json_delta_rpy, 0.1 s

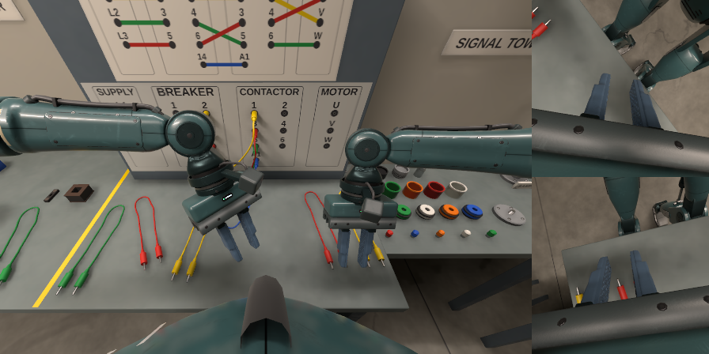R 294 -162 103, -50 0 -87, 1 100 0, 26. L 297 37 145, -37 -32 -87, -65 76 1, 26. Base. Head 0 44. Camera 111 0 493, 72 0 -69, 0 -100 0

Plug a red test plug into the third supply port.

{"right": {"position": {"x": 0.2, "y": 2.3, "z": -2.6}}, "left": {"position": {"x": -4.7, "y": -7.1, "z": -10.0}, "rotation": {"roll": 0.0, "pitch": 0.0, "yaw": -7.8}}}
